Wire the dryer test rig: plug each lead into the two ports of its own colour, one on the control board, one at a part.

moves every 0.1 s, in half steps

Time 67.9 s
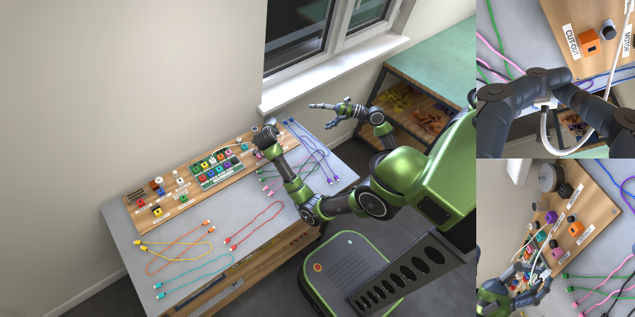C553 R591745494430562536563577490126t500425645i512574646m488574646e687775420 L541768472537589526484478596000t500505642i512504642m488481648e572766384

B500513500
B500522500
B500531500
B500540500
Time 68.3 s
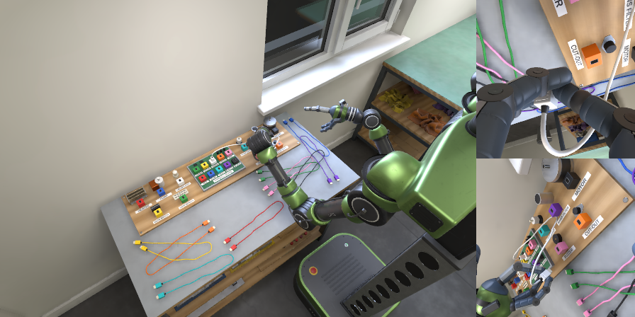C553 R583745489430562536563577490126t500425645i512574646m488574646e680775415 L532768466537589526484478596000t500505642i512504642m488481648e565766380

B500548499
B501554499
B501559499
B500563500
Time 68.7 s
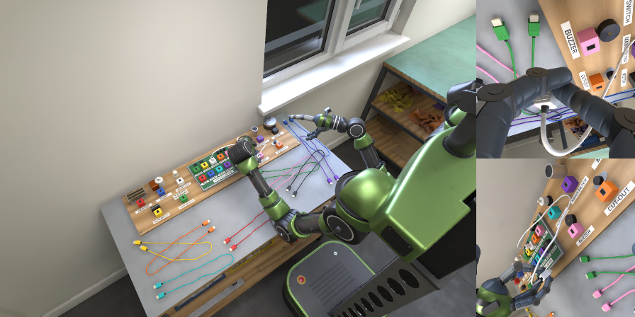C553 R563745476430562536563577490126t500425645i512574646m488574646e661775403 L513768453537589526484478596000t500505642i512504642m488481648e546766367

B500567500
B501570499
B501571499
B500571499
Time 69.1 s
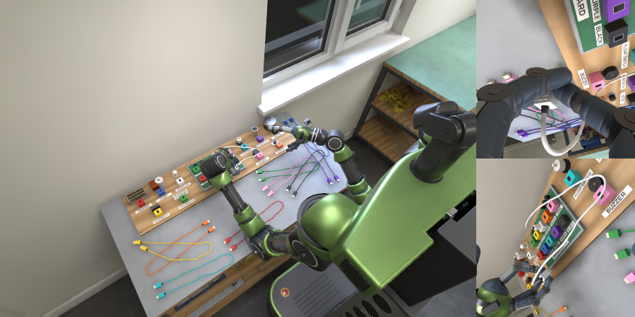C553 R538745459430562536563577490126t500425645i512574646m488574646e637775386 L488768437537589526484478596000t500505642i512504642m488481648e522766351

B500569500
B500567500
B501563500
B501558499
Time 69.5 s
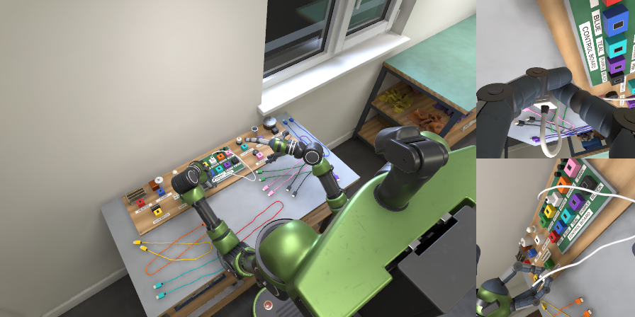C553 R515745443431562537563577490126t500425645i512574646m488574646e613775370 L464768421537589526484478596000t500505642i512504642m488481648e498766335

B500551499
B500544500
B500537500
B500529500
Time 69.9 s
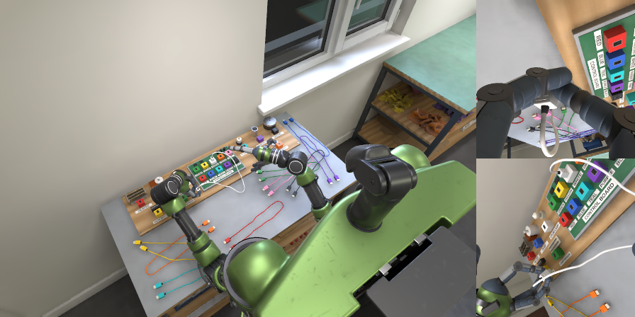C553 R500745433431562537563577489126t500425645i512574646m488574646e597775359 L449768411537589526485478596000t500505642i512504642m488481648e482766325

B500520500
B500510500
hold
hold
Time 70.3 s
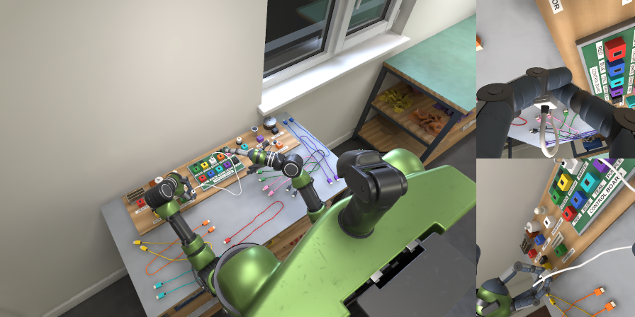C553 R497745431431562537563577489126t500425645i512574646m488574646e592775356 L446768409537589526485478596000t500505642i512504642m488481648e477766322

hold
hold
hold
hold
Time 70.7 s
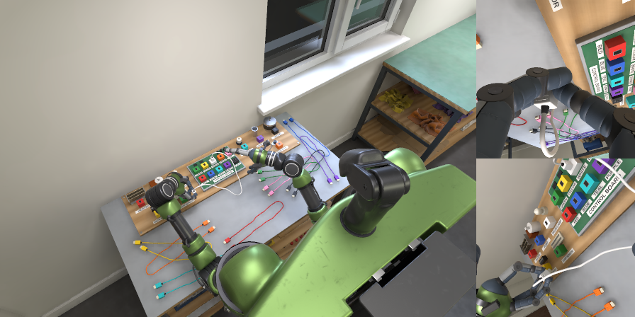C553 R497745431431562537563577489126t500425645i512574646m488574646e592775356 L446768409537589526485478596000t500505642i512504642m488481648e477766322

hold
hold
L492498511
L479500525501502502500
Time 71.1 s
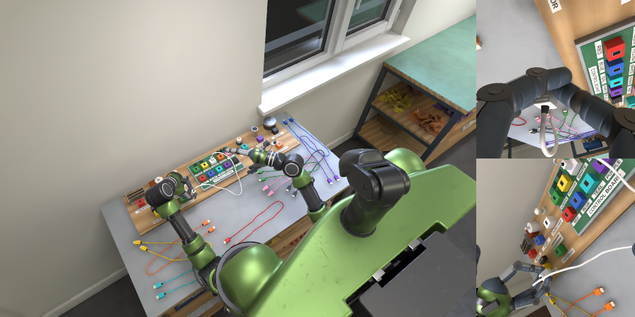C553 R497745431430562537563577489126t500425645i512574646m488574646e592775356 L446768410537589526485478596000t500505642i512504642m488481648e477766322

L461502545
L449506560503502501500
L439510573
L436512579t500485492i500507496
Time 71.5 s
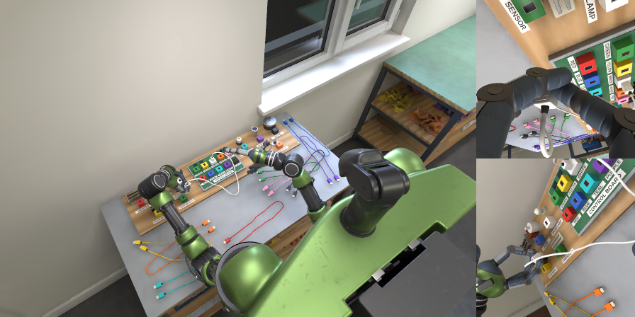C553 R497745431431562537563577489126t500425645i512574646m488574646e592775356 L437769421537589526486477596000t500505642i512504642m488481648e471761329

L435518582500498500500t500482490i500510495m500523491
L437522578t500479487i500512493m500526489
L446532568t500476484i500515491m500529487
L458538555t500473481i500517488m500532484
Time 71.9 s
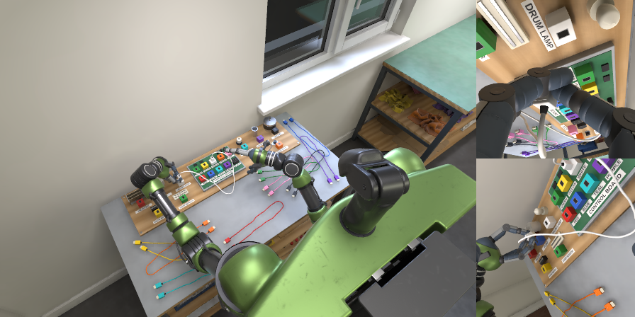C553 R497745431431562537563577489126t500425645i512574646m488574646e592775356 L426774434538589526485478596000t500504641i512506642m488481648e463752338

L473540537500498500500t500471478i500519486m500535482
L485534520
L493524508t500472479i500518487
L497510504501498502500t500476484i500514490m500532485
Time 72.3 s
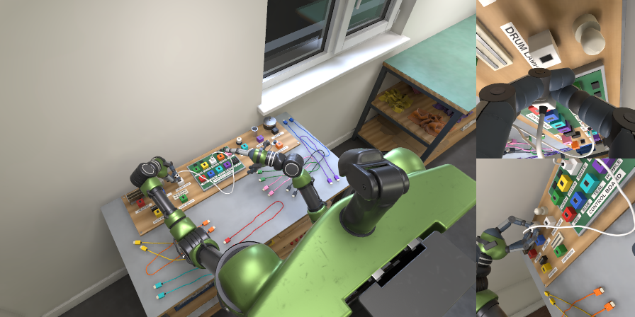C553 R497745431430562537563577489126t500425645i512574646m488574646e592775356 L423780438538589526485478596000t500504641i512506641m488481648e461748341

L500502500t500481488i500510493m500528488
Lt500485492i500506496m500523491
Lt500489495i500503498m500519493
Li500504498
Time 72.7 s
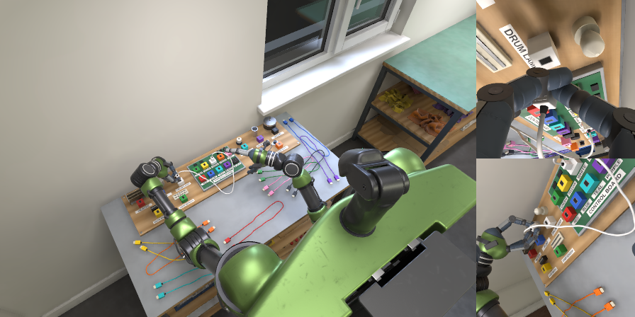C553 R497745431430562537563577489126t500425645i512574646m488574646e592775356 L423780438537589526484478596000t500505642i512504642m488481648e461748341

L502492499
L501480497
L503472496500500504500
L503472496500502509500
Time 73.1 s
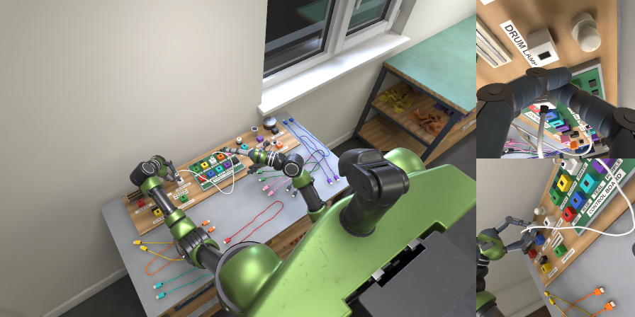C553 R497745431430562537563577489126t500425645i512574646m488574646e592775356 L423777438536589526484478596000t500505642i512504643m488481648e461748341

L506474495498504519500
L507472492498504528500
L514468487497506537500
L518468478497508541500
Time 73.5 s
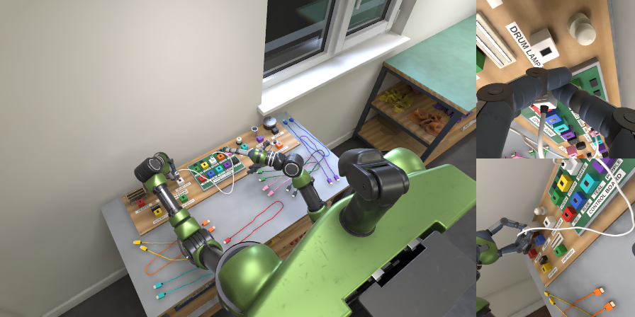C553 R497745431430562537563577489126t500425645i512574646m488574646e592775356 L424773436522595524491477597000t500505642i512504643m488481648e464750341

L521472470494508543500
L526478461492508544500
L530482455492508544500
L535486448492508544500
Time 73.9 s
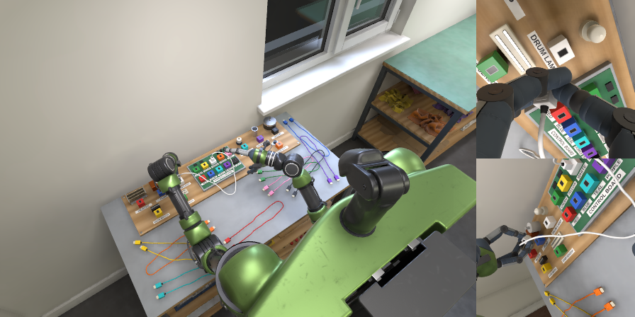C553 R497745431430562537563577489126t500425645i512574646m488574646e592775356 L428769430498598520501480598000t500505642i512504643m488481648e471756338

L537490443492508544500t500484491i500508495m500522491
L540492439492508544500
L539496437494508543500
L538500436495508545500t500481489i500511494m500526489
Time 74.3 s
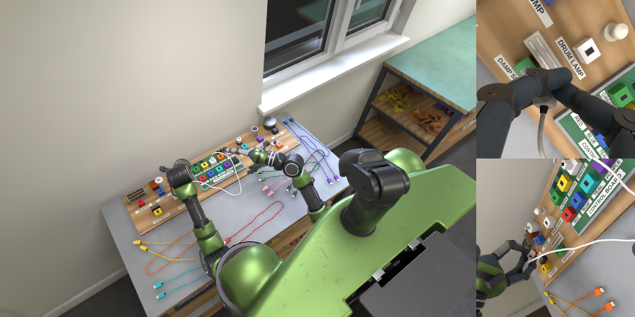C553 R497745431430562537563577489126t500425645i512574646m488574646e592775356 L434768420474595517510485598000t500505642i512505642m488481648e481763331

L538508436492508544500t500478486i500513492m500529487
L538516436492508544500
L536524436490508545500t500482489i500510494m500525489
L538534436490508545500t500488494i500505497m500521492
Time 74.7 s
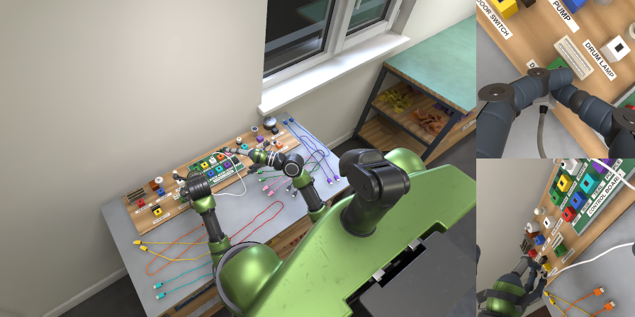C553 R497745431430562537563577489126t500425645i512574646m488574646e592775356 L439771409450586515518493598000t500504641i512505642m488481648e491770319

L538542436489508543500t500489495i500504498m500520493
L538548436489508543500
L534552437489510543500
L532556441489512543500
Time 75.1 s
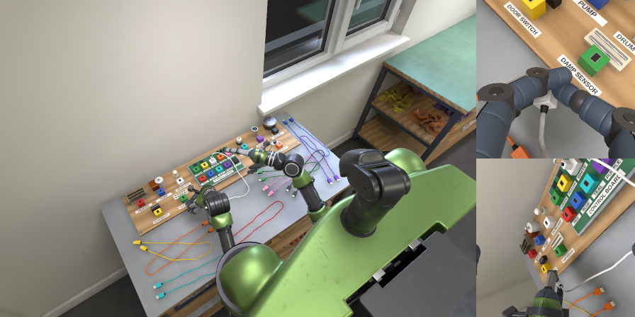C553 R497745431430562537563577489126t500425645i512574646m488574646e592775356 L445779398431571513523505597000t500505642i512504643m488481648e501775302

L525558446489512543500
L521558455491512542500
L515554466490512540500
L509548478490510536500
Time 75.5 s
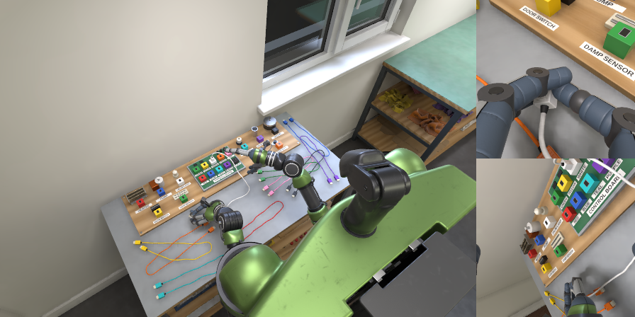C553 R497745431430562537563577489126t500425645i512574646m488574646e592775356 L448788391417554515528517595000t500505642i512504643m488481648e505775285

L505540487492510530500
L504530494493508523500
L503524496496506515500
L502520499
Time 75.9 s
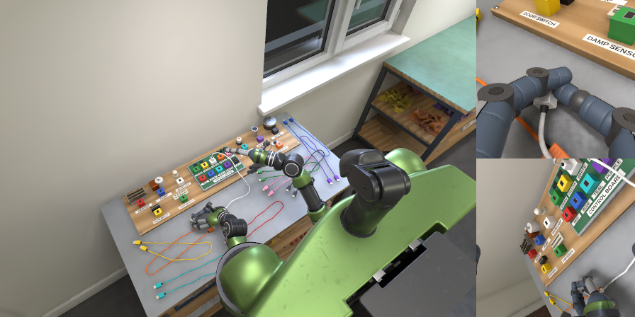C553 R497745431430562537563577489126t500425645i512574646m488574646e592775356 L448793390411543517529524593000t500505642i512504643m488481648e506775280

L501520497
L501518497
L501512497t500494497i500503498m500510497
Lt500499500i500501500m500501500
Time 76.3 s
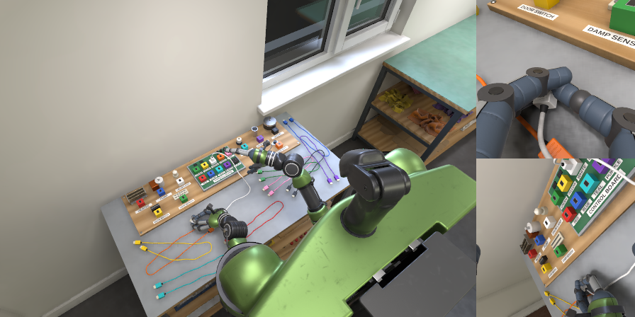C553 R497745431430562537563577489126t500425645i512574646m488574646e592775356 L448796390411543517529524593000t500505642i512504643m488480648e506775280

Lt500502500i500498500m500499500
Lt500503500i500497500m500498500
Lt500504500i500496500m500497499
Lt500510502i500486502m500494499
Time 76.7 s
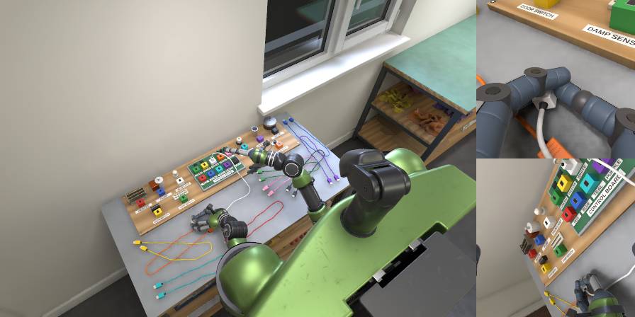C553 R497745431430562537563577489126t500425645i512574646m488574646e592775356 L448796390411543517529524593000t500507642i512503642m488477648e506775280

Lt500512502i500479503m500494498
Lt500512503i500479504m500498499
Lm500502499
Lt500504501m500506500
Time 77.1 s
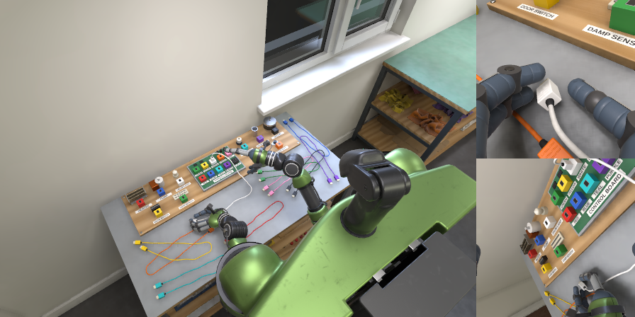C553 R497745431430562537563577489126t500425645i512574646m488574646e592775356 L448796390411543517529524593024t500520645i512482646m488474647e506775280

Lm500506500
hold
hold
hold
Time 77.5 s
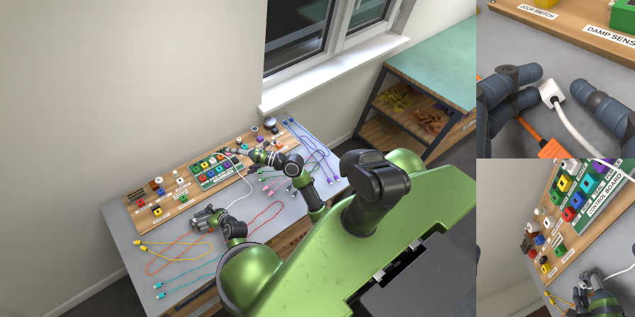C553 R497745431430562537563577489126t500425645i512574646m488574646e592775356 L448796390411543517529524593024t500521645i512481646m488479647e506775280

hold
hold
L501498497506496488500
L501496497509492478500
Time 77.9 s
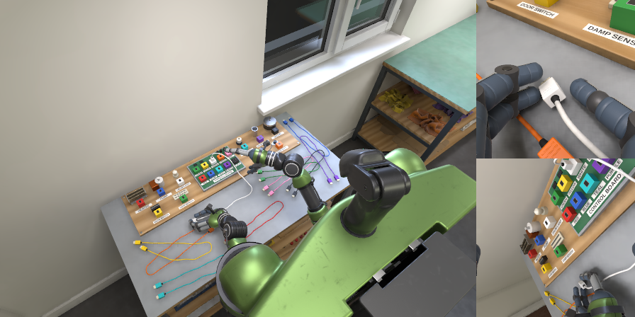C553 R497745431430562537563577489126t500425645i512574646m488574646e592775356 L448796390412545516529522593024t500521645i512481646m488480647e506775280

L498492496513488467500
L498492496514486465500
L498494496516486464500
L500494496516486464500
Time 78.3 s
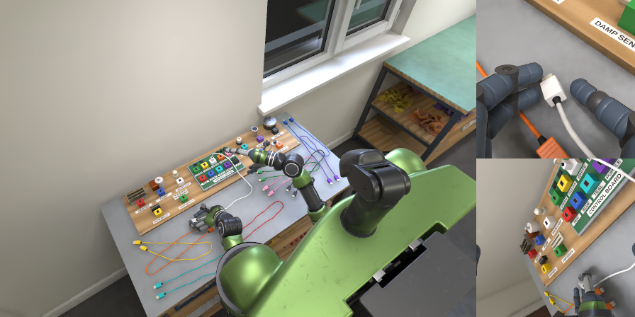C553 R497745431430562537563577489126t500425645i512574646m488574646e592775356 L448796390422561514524508597024t500521645i512481646m488480647e506775281

L499494494516486464500
L499494494515488466500
L498496496509492476500
hold
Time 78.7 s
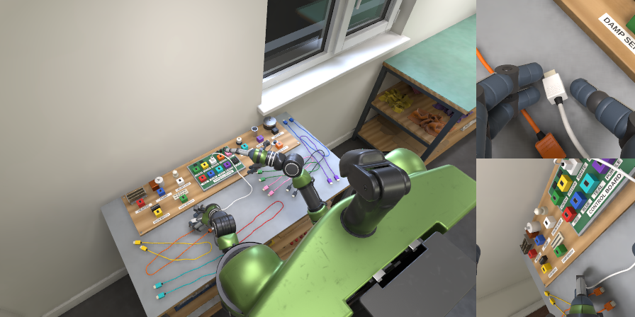C553 R497745431430562537563577489126t500425645i512574646m488574646e592775356 L448795389433573515519497598024t500521645i512481646m488480647e506775283

hold
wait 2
Lt500496501i500504501m500505500
hold
Lt500496500i500505500m500505500
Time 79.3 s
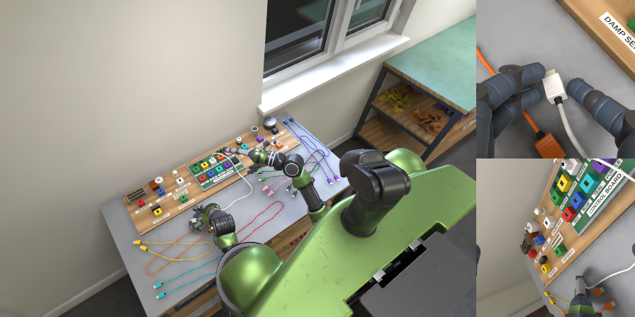C553 R497745431430562537563577489126t500425645i512574646m488574646e592775356 L448795389434573515519497598018t500518646i512484647m488483647e506775284

Lt500494500i500506500m500505500
Lt500494500i500506500m500505500
Lt500495500i500506500m500505500
Lt500500499i500506500m500501500
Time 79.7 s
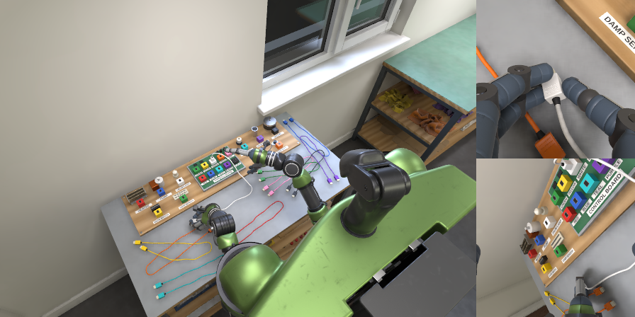C553 R497745431430562537563577489126t500425645i512574646m488574646e592775356 L448795389434573515519497598009t500514646i512490647m488486647e506775284

Lt500501499i500506499
Lt500491497i500505498m500507498
Lt500476489i500515492m500519492
Lt500465478i500524485m500529485
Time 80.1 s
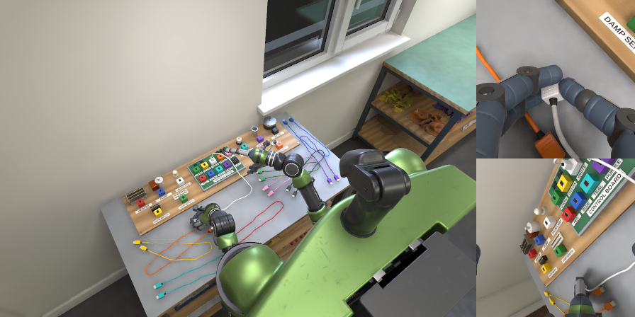C553 R497745431430562537563577489126t500425645i512574646m488574646e592775356 L448795389434573515519497598000t500509644i512499643m488485647e506775284

Lt500465475i500524484m500535480
Lt500469478i500518488
L501500497t500471481m500538479
Li500515490m500538478
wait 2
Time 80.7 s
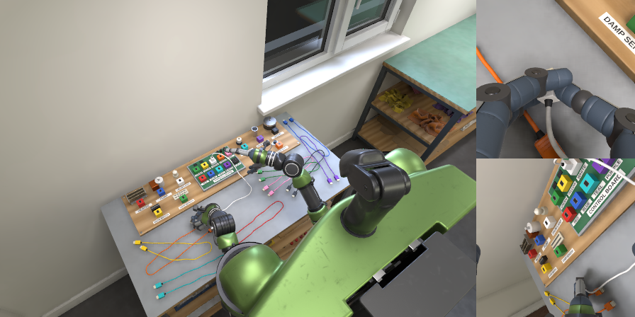C553 R497745431430562537563577489126t500425645i512574646m488574646e592775356 L448795389434573515519497598000t500507642i512504640m488484648e506775284

L499488498503498492500
L498474501504496485500
L494450510508494474500t500474484i500513492m500537479
L489432523509494467500t500479488i500510494m500533482
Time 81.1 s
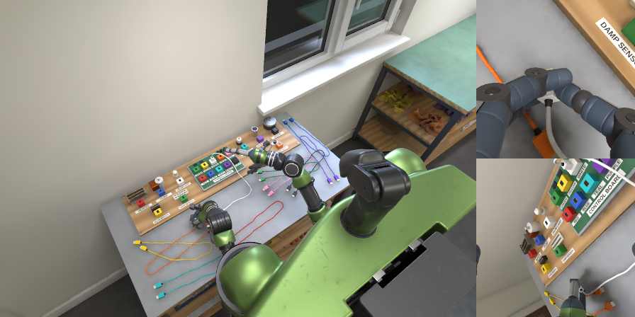C553 R497745431430562537563577489126t500425645i512574646m488574646e592775356 L448791390441579515516493599000t500507642i512504641m488484648e505775286

L478418543510492460500t500484492i500506497m500529485
L467412562508494456500t500489496i500502499m500525488
L457412578509494454500t500490496i500501499m500523489
L452416587509494454500
